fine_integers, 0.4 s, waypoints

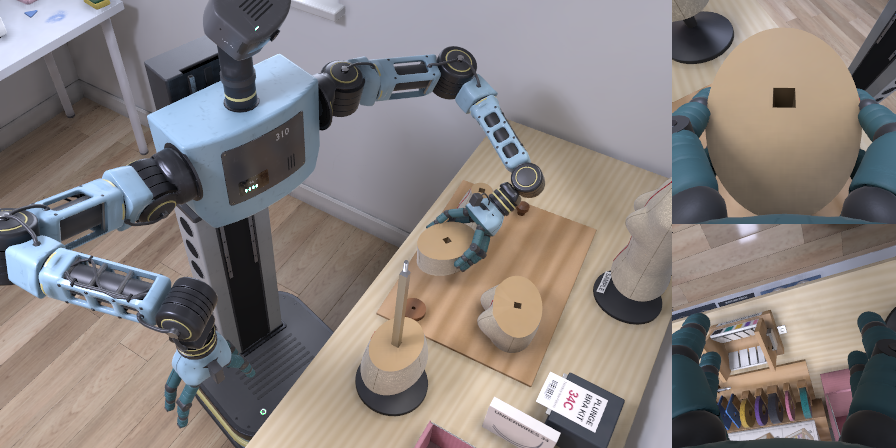R 409 -346 1053, 0 0 -100, 0 100 0, 112, tips 19 -66 131, 19 66 131, -19 66 131, -19 -66 131. L 400 268 920, -23 -78 -58, -96 28 1, 97, tips 19 56 132, 19 -57 132, -19 -53 131, -19 52 132. Base. Camera 924 -525 1996, -51 45 -74, 66 75 0
40918,-34555,105275,-19,-31393,7,11170,1858,-6583,13116,1857,6568,13122,-1857,6568,13122,-1857,-6568,13122,39973,26776,92010,13787,-18196,6986,9727,1866,5619,13151,1857,-5727,13214,-1857,-5250,13129,-1857,5182,13159,0,0,0

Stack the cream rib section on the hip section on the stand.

40909,-34533,105291,-22,-31407,1,11170,1858,-6583,13117,1857,6567,13122,-1857,6567,13122,-1857,-6567,13122,43318,19014,104620,14359,-17765,7404,8235,1867,3121,13331,1857,-1947,13311,-1857,-1140,12707,-1857,1118,12737,-12,-3,0
